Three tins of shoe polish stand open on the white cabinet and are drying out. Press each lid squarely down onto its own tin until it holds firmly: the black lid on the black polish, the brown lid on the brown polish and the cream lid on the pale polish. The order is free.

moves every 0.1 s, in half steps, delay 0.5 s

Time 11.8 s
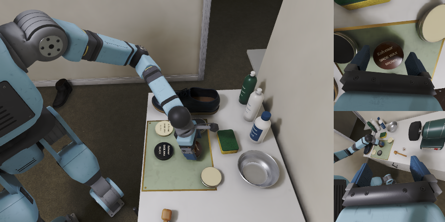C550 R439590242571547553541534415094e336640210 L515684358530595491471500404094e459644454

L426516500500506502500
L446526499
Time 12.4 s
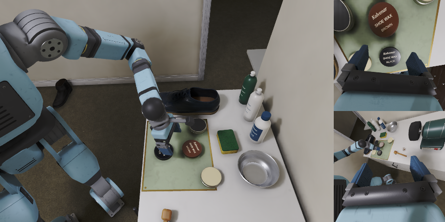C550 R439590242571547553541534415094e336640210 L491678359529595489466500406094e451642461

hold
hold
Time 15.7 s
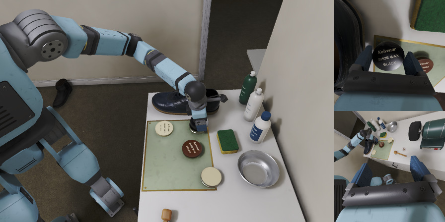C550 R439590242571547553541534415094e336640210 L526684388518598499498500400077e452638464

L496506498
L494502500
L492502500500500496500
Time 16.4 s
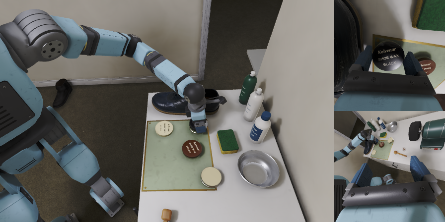C550 R439590242571547553541534415094e336640210 L525687387518598499498500400077e451639464

L498524500500500492500
L500534500
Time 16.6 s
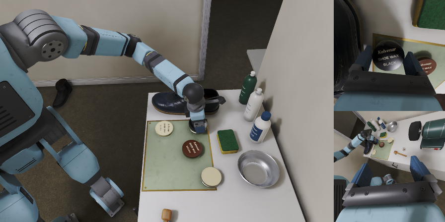C550 R439590242571547553541534415094e336640210 L524687387520598499498500400077e449639465

L498540500
L498542500
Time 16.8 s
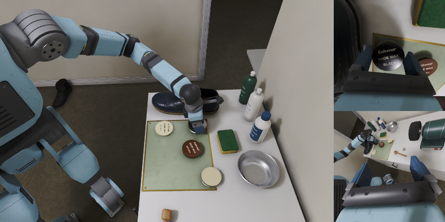C550 R439590242571547553541534415094e336640210 L523688387527596499498499400077e447640465

hold
L500538500
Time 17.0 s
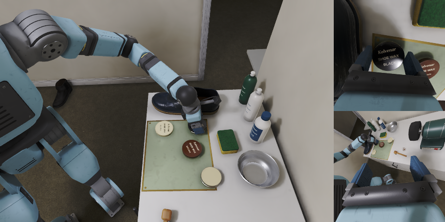C550 R438590242571547553541534415094e336640210 L523689387532595499498500400077e446640465

L500522500
L498504500
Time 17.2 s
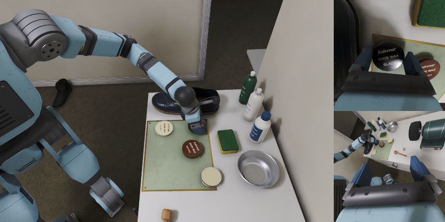C550 R438590242571546553541534415094e336640210 L523689387533594499497500400077e446640465

L500496500
L500492500
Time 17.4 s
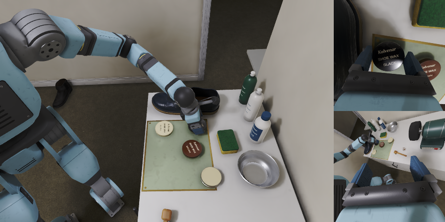C550 R438590242571546553541534415094e336640210 L523689387534594500497501400077e446640465

L498492500
hold
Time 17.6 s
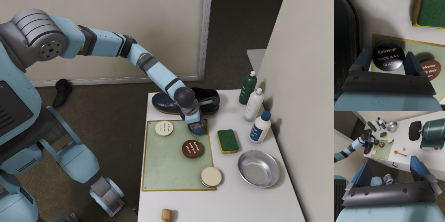C550 R438590242571546553541534415094e336640210 L523689387534594500497501400077e446640465

hold
hold
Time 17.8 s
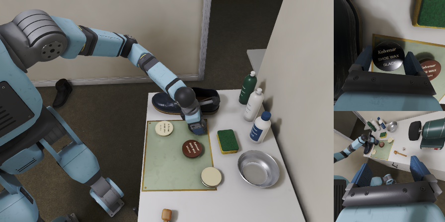C550 R439591242571547553541534415094e336640210 L523689387532595499497500400077e446640466

L500498500
L500498500
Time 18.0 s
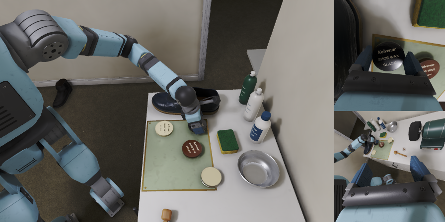C550 R439590242571547553541534415094e336640210 L523688387532595498498499400077e445640466

L500504500
L500508500
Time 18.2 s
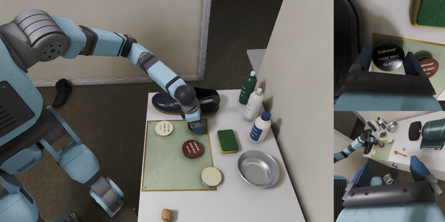C550 R439590242571547553541534415094e336640210 L523688387532595498498499400077e445640466

L500506500
L500504500500500500511
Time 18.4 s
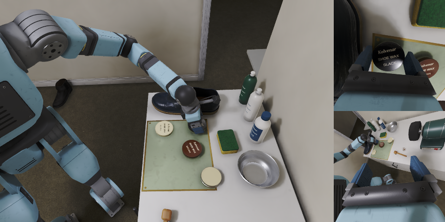C550 R439590242571547553541534415094e336640210 L523688387532595498498499400077e445640466

hold
hold
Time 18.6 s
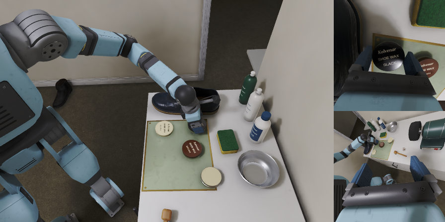C550 R439590242571547553541534415094e336640210 L523688387532595498498499400077e445640466

hold
hold
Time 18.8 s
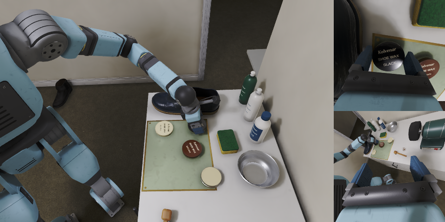C550 R439590242571547553541534415094e336640210 L523689387532595498498499400077e445640466

hold
L498474500
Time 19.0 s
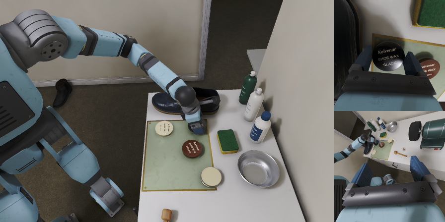C550 R439590242571547553541534415094e336640210 L523689387532595499498499400077e445640466

L492452500500500500506
L468446498
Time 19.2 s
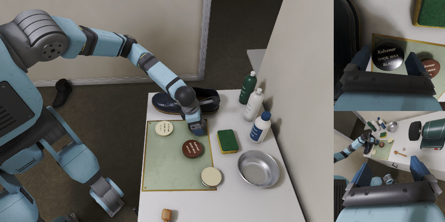C550 R439590242571547553541534415094e336640210 L523689387532595499498499400088e445640466

L440452498502502502500
L418472497
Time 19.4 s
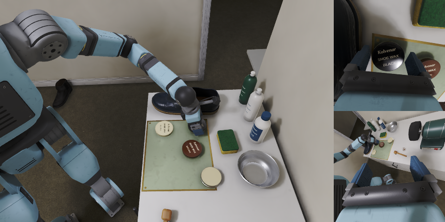C550 R439590242571547553541534415094e336640210 L523689387532595498498499400088e445640466

L406492498500502500500
L400500498
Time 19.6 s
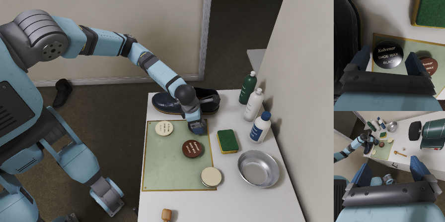C550 R439590242571547553541534415094e336640210 L522684388532595498498499400088e446639467

L402502496
L414512495500502502500
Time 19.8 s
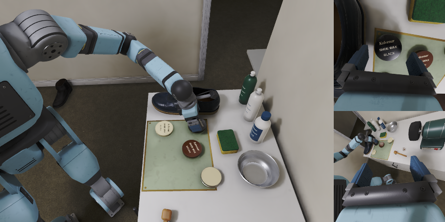C550 R439590242571547553541534415094e336640210 L516678387531595499497500400094e443637469

L432524498
L462530498
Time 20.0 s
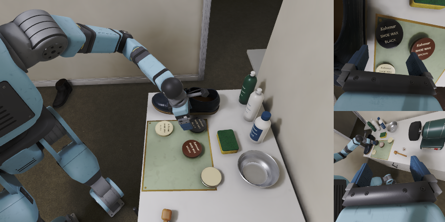C550 R439590242571547553541534415094e336640210 L506677387531595499496500400094e437637472

L486530499
L498518500
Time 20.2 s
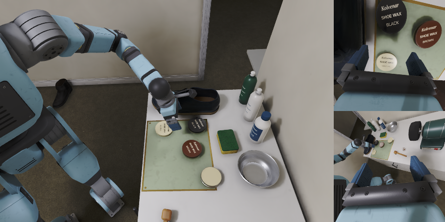C550 R439590242571547553541534415094e336640210 L495677387532595498496500400094e430638474

L502506500
hold
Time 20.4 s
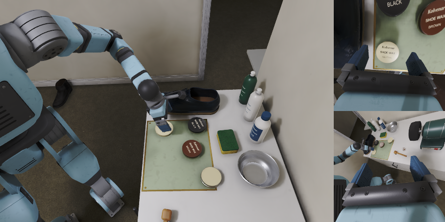C550 R439590242571547553541534415094e336640210 L487679386531595498495500400094e425638475

L500500500
L500504500
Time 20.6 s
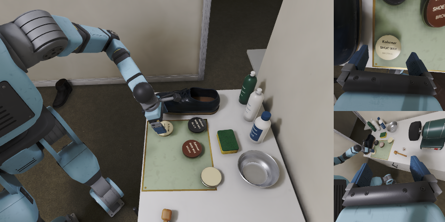C550 R439590242571547553541534415094e336640210 L485683386531595498495500400094e423639475

L508520500
L514538499
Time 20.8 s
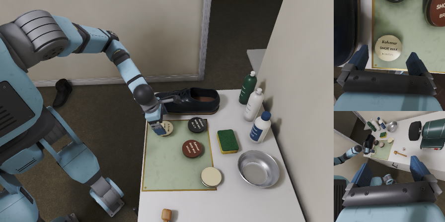C550 R439590242571547553541534415094e336640210 L485684386531595498495500400094e422639475

L514538501502500500500
L508528502502500500472
L506516500
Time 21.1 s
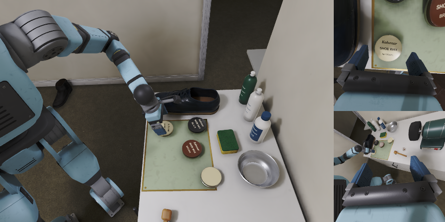C550 R439590242571547553541534415094e336640210 L485684386531595498495500400094e423639475

hold
L500502500
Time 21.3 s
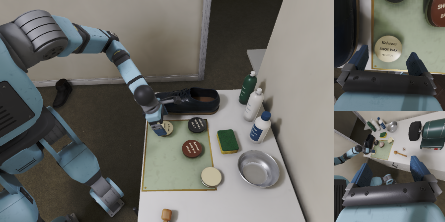C550 R439590242571547553541534415094e336640210 L486687386531595498495500400094e423641474

hold
hold
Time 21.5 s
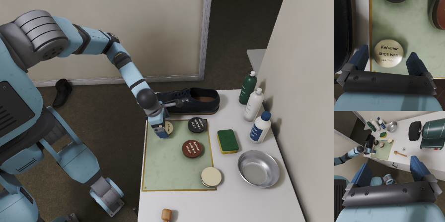C550 R439590242571547553541534415094e336640210 L488691386531595499495501400094e423641473

hold
hold
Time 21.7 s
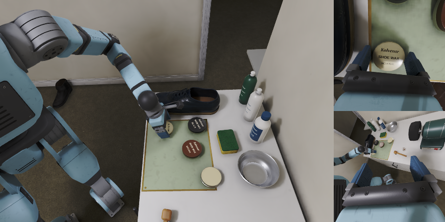C550 R439590242571547553541534415094e336640210 L488692386531595499495501400078e423642473

L500478500500506500500
L504452496500512502500
L515436479500518502500
L530440458500520502500e576480491
L548462437500522502500
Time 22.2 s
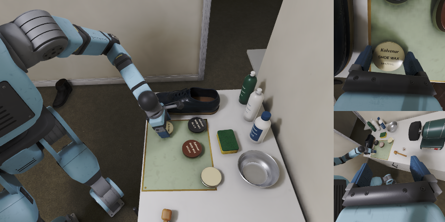C550 R439590242571547553541534415094e336640210 L488692386531595499495501400078e423642473

L562486424500524502500
L565496418500524502500
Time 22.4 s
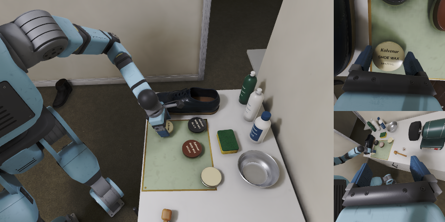C550 R439590242571547553541534415094e336640210 L488687386530595498491500400078e425639474

L563498416500524502500
L563498416500524500500
